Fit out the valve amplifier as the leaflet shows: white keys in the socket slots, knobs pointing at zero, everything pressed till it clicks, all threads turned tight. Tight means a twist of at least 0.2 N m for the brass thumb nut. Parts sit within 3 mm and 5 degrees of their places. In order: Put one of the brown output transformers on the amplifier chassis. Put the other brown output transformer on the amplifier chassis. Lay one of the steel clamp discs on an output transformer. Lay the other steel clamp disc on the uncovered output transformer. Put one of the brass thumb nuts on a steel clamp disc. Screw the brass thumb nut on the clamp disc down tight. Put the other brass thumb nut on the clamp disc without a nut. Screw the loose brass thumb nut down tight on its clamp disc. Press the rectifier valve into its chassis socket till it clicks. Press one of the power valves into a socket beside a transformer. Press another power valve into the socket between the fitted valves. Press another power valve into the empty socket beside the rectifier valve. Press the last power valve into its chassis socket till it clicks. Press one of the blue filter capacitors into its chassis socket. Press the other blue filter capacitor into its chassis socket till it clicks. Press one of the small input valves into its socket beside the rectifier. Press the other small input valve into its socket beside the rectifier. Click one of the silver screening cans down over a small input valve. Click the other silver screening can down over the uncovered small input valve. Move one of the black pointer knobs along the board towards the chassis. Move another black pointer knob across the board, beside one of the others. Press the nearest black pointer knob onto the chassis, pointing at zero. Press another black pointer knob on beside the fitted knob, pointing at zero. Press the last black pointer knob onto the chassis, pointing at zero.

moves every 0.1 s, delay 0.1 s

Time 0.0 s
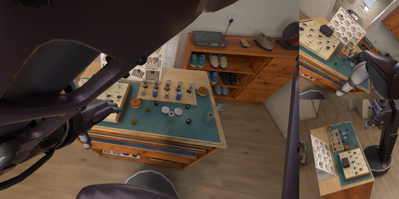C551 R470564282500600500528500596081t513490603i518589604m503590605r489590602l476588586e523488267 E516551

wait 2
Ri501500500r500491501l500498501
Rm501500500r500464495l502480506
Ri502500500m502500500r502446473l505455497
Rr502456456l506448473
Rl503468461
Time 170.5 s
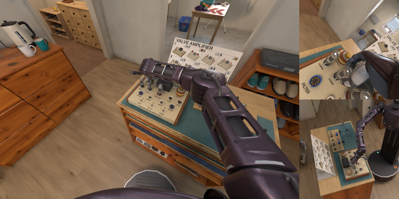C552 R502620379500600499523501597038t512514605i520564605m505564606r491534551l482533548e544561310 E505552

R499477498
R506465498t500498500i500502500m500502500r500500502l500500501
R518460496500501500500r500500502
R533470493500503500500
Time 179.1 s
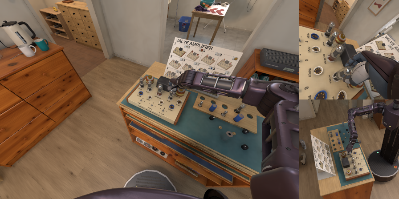C551 R534619360498600502482498598021t513522604i521555605m505556605r491536547l481535543e589558294 E505552

R499513499
R499516499m500484493
R500517500t503532486i496483494
hold
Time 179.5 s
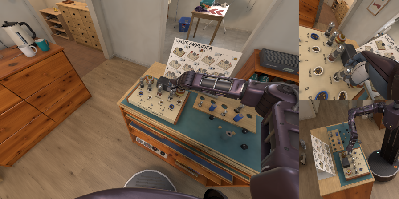C551 R534620362498600503482497598020t513523604i521555605m505555604r491536547l481535543e588560295 E505552

hold
hold
R499505499t503528489i498485495m499487495r500500499l500500499
R499497499t503525491i498487496m499488496
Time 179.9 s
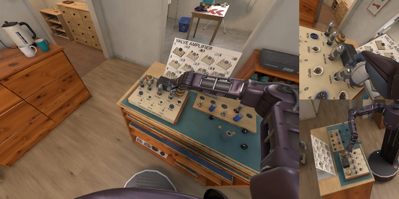C551 R534620361498600503482497598021t512523604i520556605m506556605r491536547l481535543e589559295 E505552

R499496500t502521493i498488496m499489496
Rt502520494i498489497m500490497
R499497499t502519494i499490497m500492497
Rt502518495
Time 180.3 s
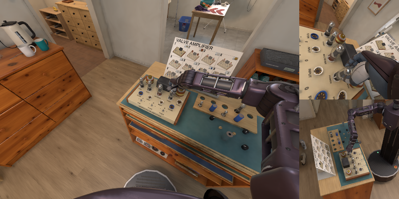C552 R534619360498600501482498598021t513522604i521556605m505556605r491536547l481535542e589559294 E505552

hold
R499498499t501509498i499495499m500496499
R499499499t499500500i499500500m500500501
R499500499t500498500i499502500m500502500
Rt500496500i500504500m500504500
Rt500493499i500507499m500508499r500500501l500499502
Rt500495500i500507500r501497503
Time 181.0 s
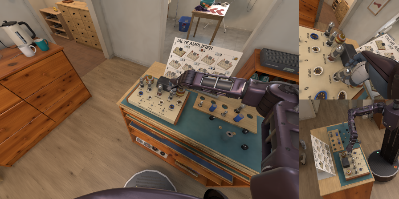C551 R534620360498600502482498598031t512517604i520560605m505560605r491536547l481535543e589559294 E505552

Ri500504500m500504500r500499504l501498505
R499497499r500498504l501498504e500494501
R499486499t500501500m500499500r500500506l501499504
R503475498500501500500t500498500i500502500m500502500l501500503
